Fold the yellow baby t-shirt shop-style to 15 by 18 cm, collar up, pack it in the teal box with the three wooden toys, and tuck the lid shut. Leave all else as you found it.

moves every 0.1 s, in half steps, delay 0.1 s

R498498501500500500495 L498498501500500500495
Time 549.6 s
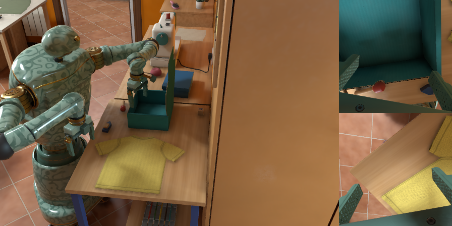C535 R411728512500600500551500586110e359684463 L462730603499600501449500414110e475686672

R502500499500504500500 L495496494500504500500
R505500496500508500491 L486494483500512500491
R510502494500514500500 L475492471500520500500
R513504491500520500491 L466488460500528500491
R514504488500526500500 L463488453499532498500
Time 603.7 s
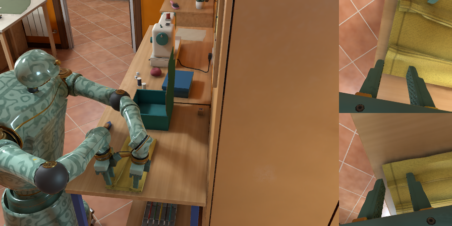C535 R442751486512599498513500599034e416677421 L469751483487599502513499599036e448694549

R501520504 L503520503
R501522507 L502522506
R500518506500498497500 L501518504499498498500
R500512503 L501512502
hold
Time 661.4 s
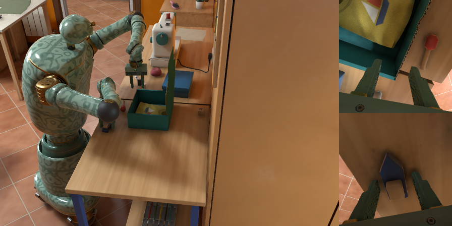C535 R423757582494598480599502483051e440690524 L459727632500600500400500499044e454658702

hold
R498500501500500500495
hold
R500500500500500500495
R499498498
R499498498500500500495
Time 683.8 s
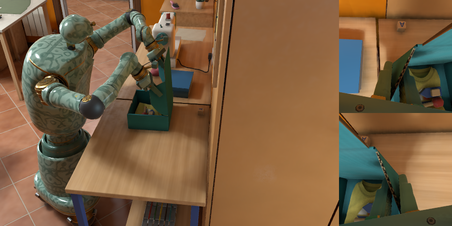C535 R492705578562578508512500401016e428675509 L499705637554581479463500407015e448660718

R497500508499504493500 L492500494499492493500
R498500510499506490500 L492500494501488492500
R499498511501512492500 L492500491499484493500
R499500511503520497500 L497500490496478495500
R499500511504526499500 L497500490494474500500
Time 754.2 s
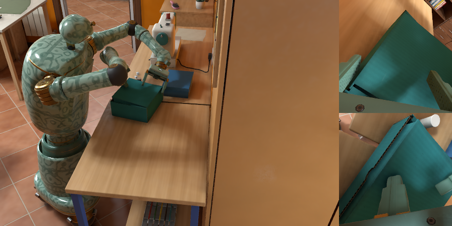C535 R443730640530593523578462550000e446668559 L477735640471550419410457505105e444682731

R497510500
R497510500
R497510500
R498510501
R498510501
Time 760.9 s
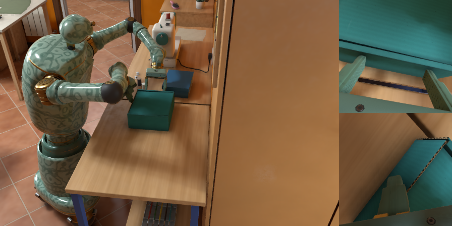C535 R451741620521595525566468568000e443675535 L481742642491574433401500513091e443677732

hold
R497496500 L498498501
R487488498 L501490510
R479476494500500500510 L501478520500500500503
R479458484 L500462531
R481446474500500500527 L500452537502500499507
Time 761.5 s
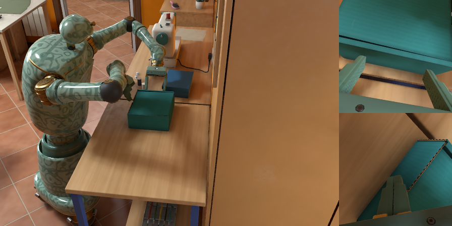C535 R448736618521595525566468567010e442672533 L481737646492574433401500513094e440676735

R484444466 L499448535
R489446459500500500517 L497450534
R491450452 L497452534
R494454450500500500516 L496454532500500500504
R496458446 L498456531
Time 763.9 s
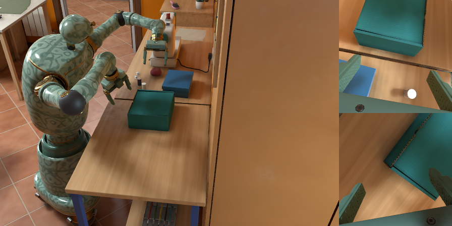C535 R445710583521594525567467567100e414665500 L480711666492574434401500513105e426671744

hold
hold
hold
hold
hold
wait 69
done
